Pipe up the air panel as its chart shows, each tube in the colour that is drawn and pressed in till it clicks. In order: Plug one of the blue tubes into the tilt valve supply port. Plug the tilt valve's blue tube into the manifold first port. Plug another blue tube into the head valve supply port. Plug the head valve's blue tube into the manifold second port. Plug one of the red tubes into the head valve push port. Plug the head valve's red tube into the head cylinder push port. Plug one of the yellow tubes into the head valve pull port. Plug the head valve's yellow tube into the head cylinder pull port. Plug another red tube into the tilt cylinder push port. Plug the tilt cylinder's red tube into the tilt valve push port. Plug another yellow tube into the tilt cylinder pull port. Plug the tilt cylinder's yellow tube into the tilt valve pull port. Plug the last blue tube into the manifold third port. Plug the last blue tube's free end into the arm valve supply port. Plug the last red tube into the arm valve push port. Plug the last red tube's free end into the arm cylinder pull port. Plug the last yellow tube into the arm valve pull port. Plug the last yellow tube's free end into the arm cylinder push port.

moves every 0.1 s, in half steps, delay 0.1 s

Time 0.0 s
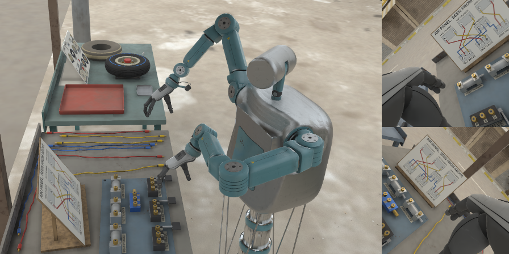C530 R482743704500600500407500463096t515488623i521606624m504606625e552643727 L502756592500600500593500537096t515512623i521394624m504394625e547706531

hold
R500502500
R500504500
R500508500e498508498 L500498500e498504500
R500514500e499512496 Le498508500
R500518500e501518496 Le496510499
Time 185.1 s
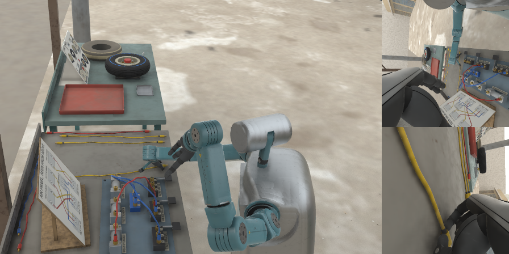C530 R488831722555581520467499594002t517534606i518559608m507544563e542788690 L498693528442581502487494401096t515512623i521394624m504394625e539711474

Rt500499500i499500500m500499500
Ri499501500m500499501
Rt500498500i500502500
Rt500498500i500503500
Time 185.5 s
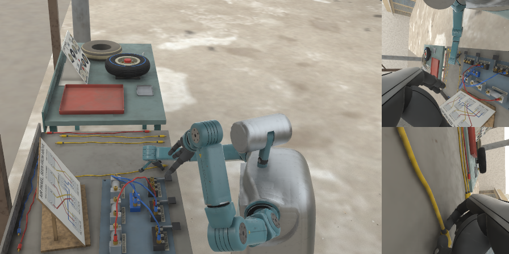C530 R488831722555581520467499594003t517533607i518560608m507544563e542788690 L498693528442581502487494401096t515512623i521394624m504394625e539711474

Rt500496501i500504500
Rt500493502i499508500m500499504
Rt500495501i499508500m500500506
Ri499504499m500501507
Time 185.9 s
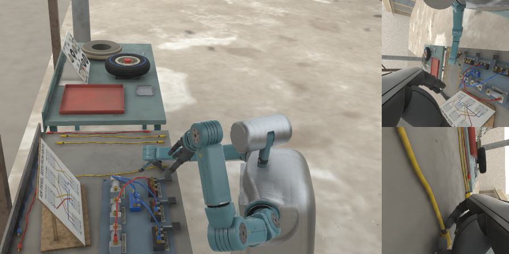C530 R488831722555581520467499594011t517528607i518566608m507543566e542788690 L498693528442581502487494401096t515512623i521394624m504394625e539711474

Rt501499499i499500500m499500506
R496496497i500498500m499500505
R489488494498498498500
R481478492
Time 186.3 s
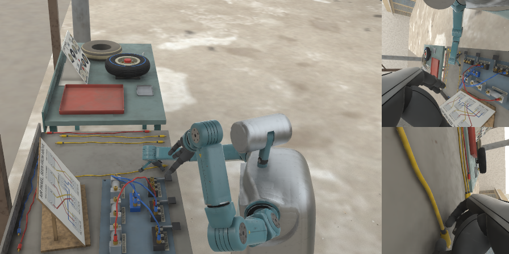C530 R487830721555581520467499594014t517526607i517567608m506543573e542788690 L498693528442581502487494401096t515512623i521394624m504394625e539711474

R477472491500500500500
R481472492
R485476495
R491484496
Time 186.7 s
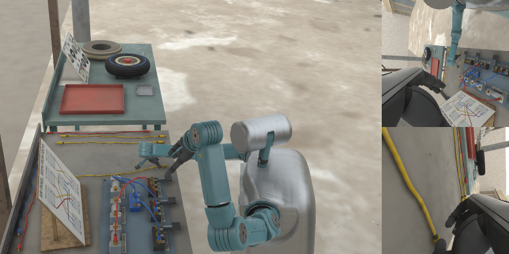C530 R483825720555581520467500594014t518526606i517567608m506544574e538785688 L498693528442581502487494401096t515512623i521394624m504394625e539711474

hold
hold
R500502502
R507510505
R515518507500502500500
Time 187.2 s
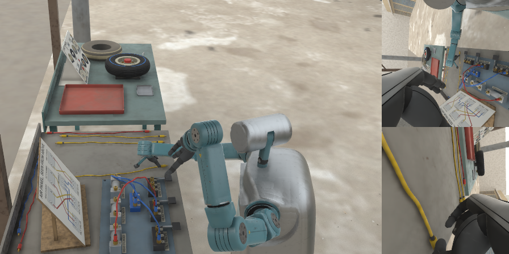C530 R482823719555581520466500594014t518526606i517567608m506544574e537783687 L498693528442581502487494401096t515512623i521394624m504394625e539711474

R521524508
R521526508500502500500
R520526510
R517522507500502500500
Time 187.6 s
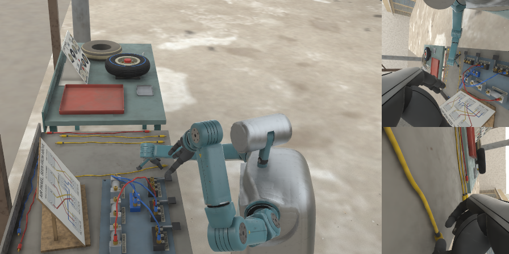C530 R486828721555581519468500595014t518526606i517567608m506544574e540786689 L498693528442581503487494401096t515512623i521394624m504394625e539711474

R513516505
R507512503
R506508501
R504508501t500501500
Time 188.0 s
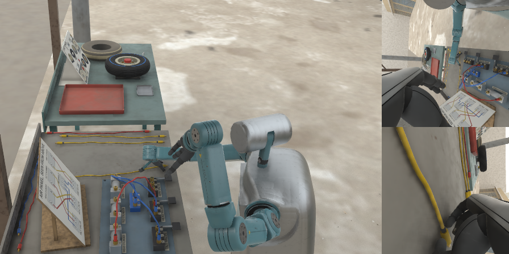C530 R488831722555581519468500595014t517526606i517567607m506544574e543788690 L498693528442581503487494401096t515512623i521394624m504394625e539711474

Rt500500501
Rt500502501i500498501
Rt500504501i500496501
hold
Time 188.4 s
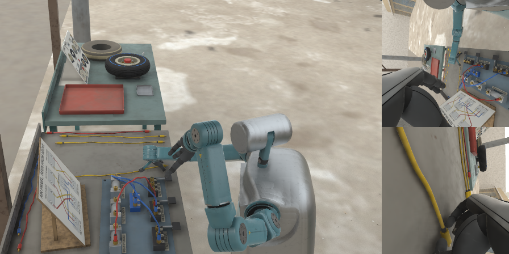C530 R489831722555581519469499595012t517528606i517566607m506544574e543788690 L498693527442581503487494401096t515512623i521394624m504394625e539711474

Rt501504500i500496501
Ri500496501
Ri500496501
Rt501502500i501495500
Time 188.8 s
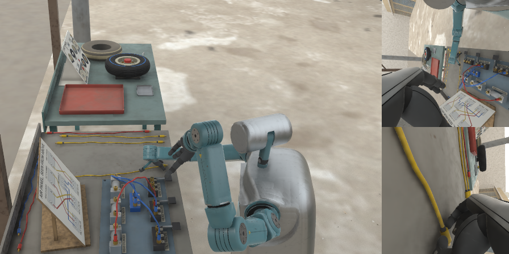C530 R489831722555581519469499595006t517532606i518563607m506544574e543788690 L498693528442581503487494401096t515512623i521394624m504394625e539711474

Rt501502500
Rt500503500i500495500
Rt501498500i500500501
Rt501504498i501495498m500500499
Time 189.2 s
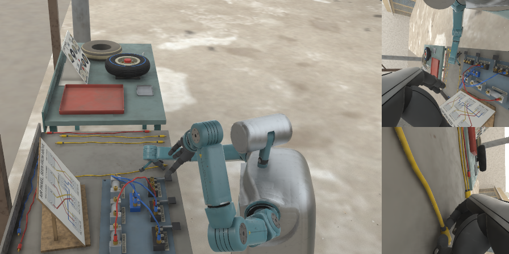C530 R489831722555581519469499595003t517534606i518560607m506544574e543788690 L498693528442581503487494401096t515512623i521394624m504394625e539711474

Rt502511494i502489494m500500497
Rt502516491i503485491
Rt502515492m500500497
Rt502515492i503484492m500500497
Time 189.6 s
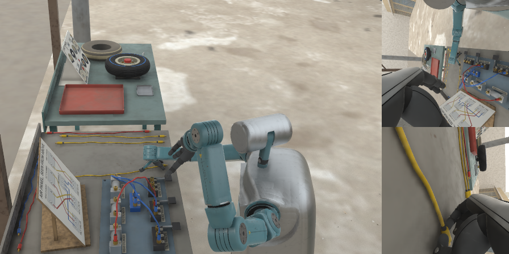C530 R489831722555581519469499595002t518535605i519560607m506544571e543788690 L498693528442581503487494401096t515512623i521394624m504394625e539711474

Rm500500497
Rm500500497
R500506500
R500488512498498498500m501500497
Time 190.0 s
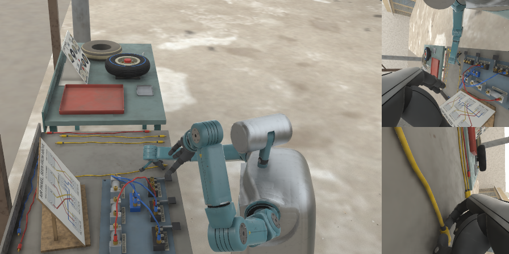C530 R489831722555581519469499595001t518535606i519559607m506544567e543788690 L498693528441581503487494401096t515512623i521394624m504394625e539711474

R500468531498496500500
R502454562497494504500t501514492i502486491m500500497
R506454585497492506500t501510495i501490494
R509462600497490506500t500506497i500493496m500501498
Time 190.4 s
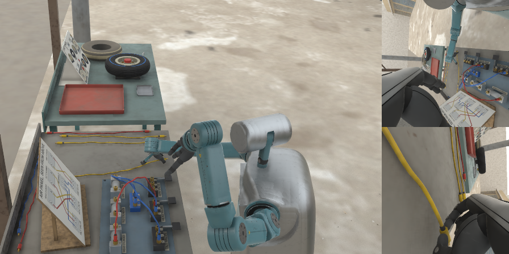C530 R489824732554582519466500594001t518535606i519559608m506544564e544785694 L498693528442581503487494401096t515512623i521394624m504394625e539711474

R512470604497488507500
R518474607496488509500t501507496i502492495m500501499
R524476607498488510500t501509495i502491494
R533478604496486511500t501511494i502489493e543472541
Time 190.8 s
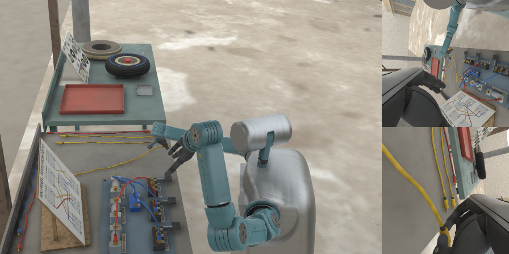C530 R492818754548585521458501591002t518534606i519559608m506545562e549779702 L498693528442581503487494401096t515512623i521394624m504394625e539711474

R537478603493484513500t501513493i502488493e547472542
R534480598491484515500t501515492i503486492e541470532
R526482589491482517500t501516491i503485491e526474523
R516484574493484517500i503485490
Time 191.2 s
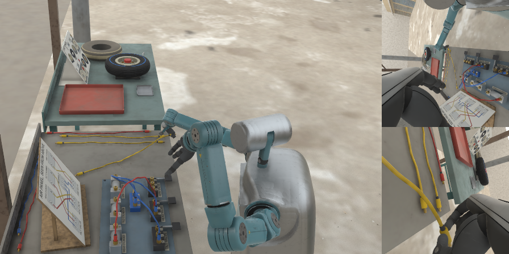C530 R498814775537590521448502585002t518534606i518559608m506545562e557773710 L498693528442581503487494401096t515512623i521394624m504394625e538711474

R511488557493488513500t502517490i504483489
R504494531497492507500
R500498510
Rt501515492i503485491
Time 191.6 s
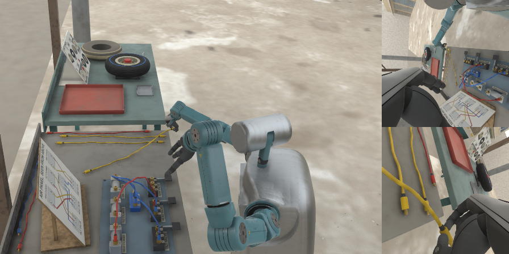C530 R500811785528594519441501581001t518535606i518558608m506545562e557768711 L498693528442581502487494401096t515512623i521394624m504394625e539711474

R500502500t501511495i502488494
R500498498500500502500t501507497i502492496
R496482487495498505500
R495462475492496509500
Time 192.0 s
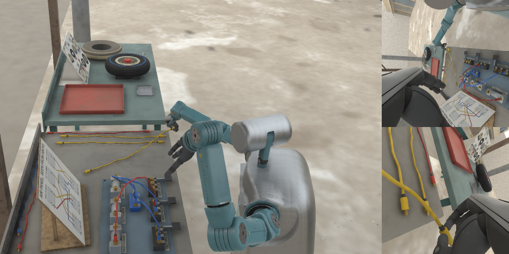C530 R500811785527594519441501581001t518535606i518558608m506545562e558769712 L498693528442581502487494401096t515512623i521394624m504394625e539711474

R491450451489494514500
R485448430484494517500t501508496i501491494
R484450415482492519500t501510495i501489493
R481454409482492519500t501512494i502488492
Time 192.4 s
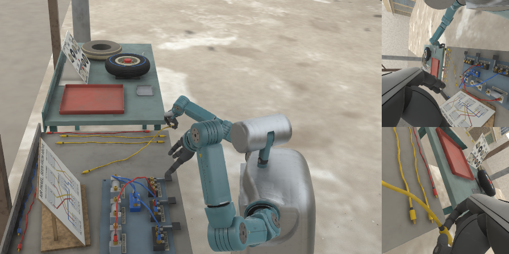C530 R497801773516598512437501578001t518535606i519558608m506545562e566769715 L498693528442581502487494401096t515512623i521394624m504394625e538711474

R482460405482492519500t501514493i503486492
R482464405480490519500t501515492i502485490e531498508
R482470403480490519500t502516491i500483489
R485474401478490518500
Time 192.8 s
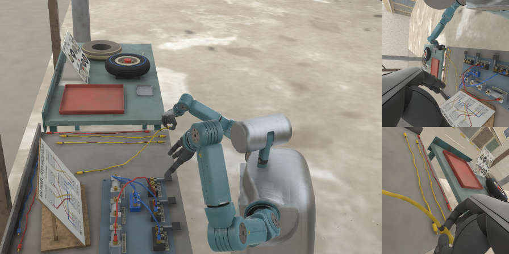C530 R493792753502600501432501573001t517536606i519558608m506545562e574769717 L498693528442581502487494401096t515512623i521394624m504394625e538711474

R487480400478490520500
R489484400478490520500
R493490399476488520500
R494496397474486519500
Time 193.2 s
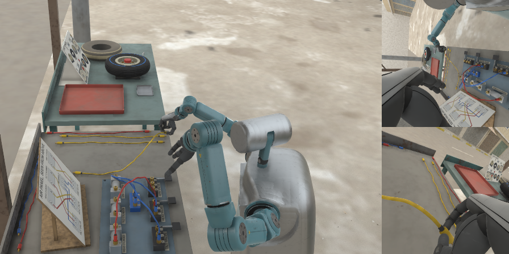C530 R490788731488598486426501568001t517536606i519558608m506545562e579771718 L498693528442581502487494401096t515512623i521394624m504394625e538711474

R498502398474486519500
R499506398472486519500
R501512398472486519500
R499516398472486519500
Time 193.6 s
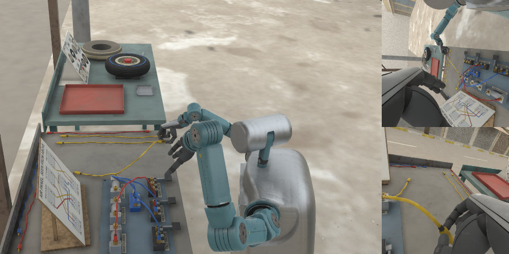C530 R489789708477591466420502559001t517536606i519558608m506545562e584777717 L498693528442581502487494401096t515512623i521394624m504394625e539711474

R499518400474486517500t502513494i502486491
R499518400474486517500t502508496i501490493m500501499
R497520400477486516500t502506497i501492494
R493522399477486514500
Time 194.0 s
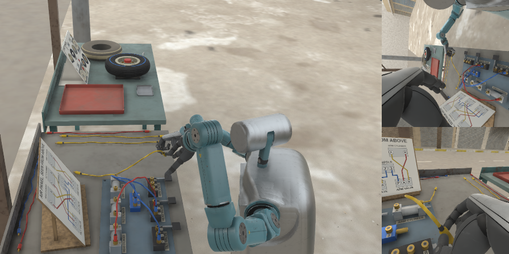C530 R489792686471580447414502551001t517535606i518558608m506546562e586789711 L498693528442581502487494401096t515512623i521394624m504394625e539711474

R489522400477486514500t501507497i502492495m500499501
R487524400479486512500
R485528401482488511500
R480528402482488509500t500509496i501491495
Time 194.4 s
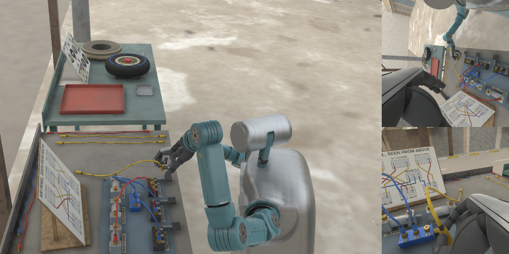C530 R486796664470568433409500541002t519534606i519558607m506545562e585800703 L498693528442581502487494401096t515512623i521394624m504394625e539711474

R480530406482488507500t500508497i501492496
R480534413484490507500
R484536428487492506500
R489536443489492506500i501492495
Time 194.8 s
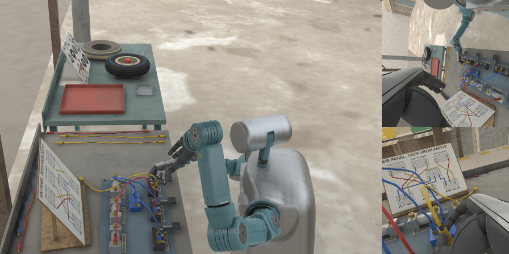C530 R482803644472557423406500534002t518535606i519558608m506545563e581810692 L498693528442581502487494401096t515512623i521394624m504394625e539711474

R491536462491494504500
R496532479493496503500
R498520491
hold
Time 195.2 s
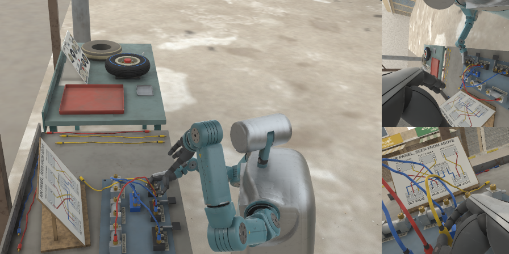C530 R481810636474552419405500530002t518535607i518558608m506545563e582814686 L498693528442581502487494401096t515512623i521394624m504394625e539711474

hold
hold
hold
hold
hold
